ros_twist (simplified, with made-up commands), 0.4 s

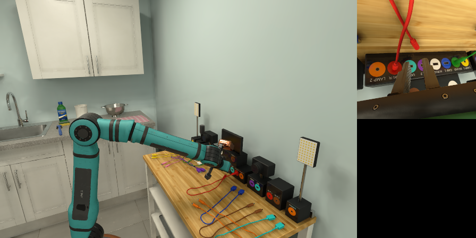R 736 -309 916, 72 17 -68, -23 97 0, 22. Camera -49 -910 1482, 60 76 -27, 78 -62 -3

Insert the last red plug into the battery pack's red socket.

twist: {linear: {x: 0.000, y: -0.001, z: -0.006}, angular: {x: 0.00, y: 0.00, z: 0.00}}
gripper: {position: 0.022}
